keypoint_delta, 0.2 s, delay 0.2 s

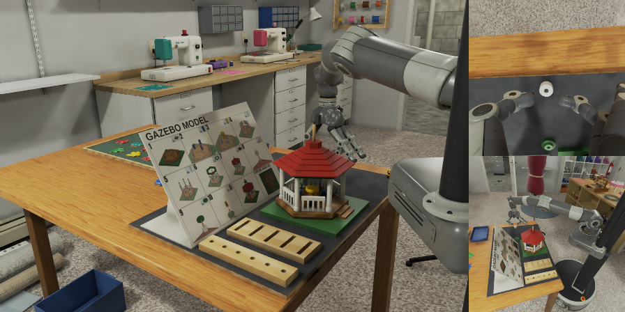R 308 473 1354, 0 100 0, 71 0 -70, 38, tips 0 -32 158, 30 125 157, 0 30 160, -30 125 157. Base. Camera 527, -1 33 94, 100 4 0

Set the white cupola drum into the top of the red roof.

R500510500497501504503501497t500500500i500500499r500500499 B500500500
